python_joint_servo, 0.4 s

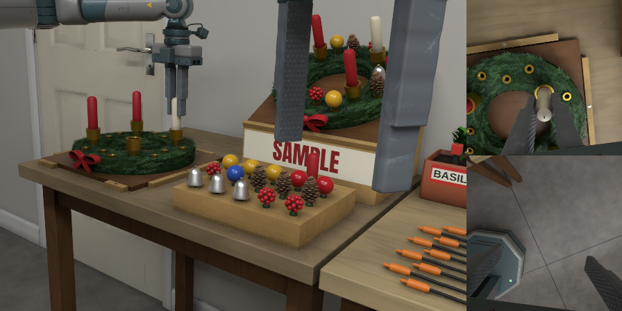R joints -19 125 25 120 -60 76 -140, 456 -393 269, 0 0 -100, 0 -100 0, 128. L joints 95 67 -91 95 -88 93 -120, 585 488 136, 0 0 -100, 52 -85 0, 22. Torso joints 617. Base. Camera 244 -697 358, 38 89 -26, 92 -38 4
right.servo_j([-0.333, 2.175, 0.442, 2.098, -1.050, 1.329, -2.444])
right.gripper.move(0.128)
left.servo_j([1.651, 1.162, -1.589, 1.654, -1.532, 1.618, -2.101])
left.gripper.move(0.022)
torso.move(0.617)
base.move(0.000, 0.000, 0.000)

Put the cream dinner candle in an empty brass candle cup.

right.servo_j([-0.335, 2.176, 0.442, 2.097, -1.051, 1.328, -2.444])
left.servo_j([1.639, 1.160, -1.579, 1.652, -1.538, 1.620, -2.110])
left.gripper.move(0.034)
